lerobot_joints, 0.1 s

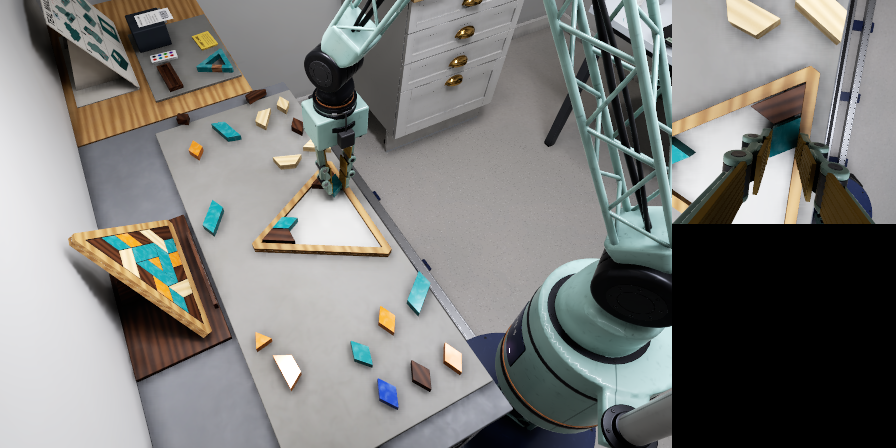R joints 16 29 120 0 31 29, 641 -179 67, 0 0 -100, -71 -70 0, 32. Torso joints 72. Base. Camera 401 526 926, 19 -55 -81, -95 -31 -1
{"j1.pos": 16.3, "j2.pos": 29.1, "j3.pos": 120.0, "j4.pos": -0.3, "j5.pos": 30.5, "j6.pos": 29.2, "grip.pos": 18, "t1.pos": 71.9, "forward.pos": 0.0, "left.pos": 0.0, "turn_left.pos": 0.0}

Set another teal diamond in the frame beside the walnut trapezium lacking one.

{"j1.pos": 16.3, "j2.pos": 29.4, "j3.pos": 120.2, "j4.pos": -0.3, "j5.pos": 30.1, "j6.pos": 29.2, "grip.pos": 13, "t1.pos": 71.9, "forward.pos": 0.0, "left.pos": -0.1, "turn_left.pos": 0.0}
